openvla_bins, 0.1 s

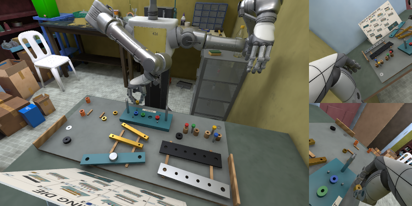R -86 -12 737, -2 78 63, -99 -11 11, 12, tips 16 36 134, 26 63 136, 7 65 136, -11 45 63. L 386 -165 601, -2 78 63, 27 -60 75, 104, tips 9 10 133, 25 -112 135, 7 -113 135, -11 -113 131. Base. Camera 517, 2 -78 -63

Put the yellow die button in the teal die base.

131 130 125 128 118 120 0 128 128 128 128 128 128 128 128 128 128 128 127 128 128 128 128 128 128 255 128 128 128 128 128 128 128 128 128 128 128 128 128 128 128
